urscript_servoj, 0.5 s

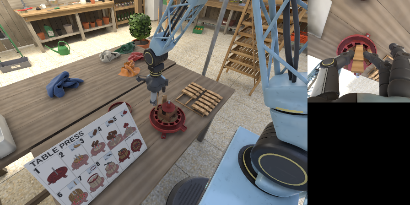R joints 6 25 -3 122 -3 32 56, 593 -98 186, 1 -5 -100, 46 -89 5, 23, tips 0 -24 176, 30 95 176, 0 22 177, -30 95 177. Torso joints 554. Camera 219 372 744, 46 -55 -70, -76 -65 2
servoj([0.1122, 0.4406, -0.0530, 2.1303, -0.0474, 0.5541, 0.9760])
rq_move(217)
set_thumb([0.000, -0.024, 0.176])
set_index([0.030, 0.095, 0.176])
set_middle([0.000, 0.022, 0.177])
set_ring([-0.030, 0.095, 0.177])
set_torso([0.554])

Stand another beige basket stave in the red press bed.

servoj([0.1785, 0.4857, -0.0062, 2.1015, 0.0069, 0.5862, 0.8961])
rq_move(242)
set_thumb([0.000, -0.018, 0.174])
set_index([0.030, 0.094, 0.177])
set_middle([0.000, 0.013, 0.175])
